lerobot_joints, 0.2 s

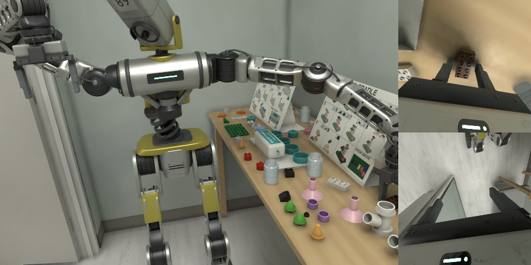R joints 8 122 27 119 -44 100 -140, 270 -299 414, 0 0 -100, 0 100 0, 110. L joints 81 58 -120 40 -62 63 76, 449 585 17, 0 0 -100, 99 17 0, 52. Torso joints 415. Base. Camera 1074 -31 552, -93 12 -36, 16 98 -9
{"right_j1.pos": 7.8, "right_j2.pos": 122.4, "right_j3.pos": 27.4, "right_j4.pos": 119.4, "right_j5.pos": -43.8, "right_j6.pos": 100.3, "right_j7.pos": -140.3, "right_grip.pos": 100, "left_j1.pos": 80.8, "left_j2.pos": 58.2, "left_j3.pos": -120.2, "left_j4.pos": 40.4, "left_j5.pos": -62.2, "left_j6.pos": 62.5, "left_j7.pos": 76.4, "left_grip.pos": 47, "t1.pos": 414.6, "forward.pos": 0.0, "left.pos": 0.0, "turn_left.pos": 0.0}

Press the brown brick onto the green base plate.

{"right_j1.pos": 7.8, "right_j2.pos": 122.4, "right_j3.pos": 27.4, "right_j4.pos": 119.4, "right_j5.pos": -43.8, "right_j6.pos": 100.3, "right_j7.pos": -140.3, "right_grip.pos": 100, "left_j1.pos": 80.8, "left_j2.pos": 58.2, "left_j3.pos": -120.2, "left_j4.pos": 40.4, "left_j5.pos": -62.2, "left_j6.pos": 62.5, "left_j7.pos": 76.4, "left_grip.pos": 11, "t1.pos": 414.6, "forward.pos": -0.2, "left.pos": 0.0, "turn_left.pos": 0.0}
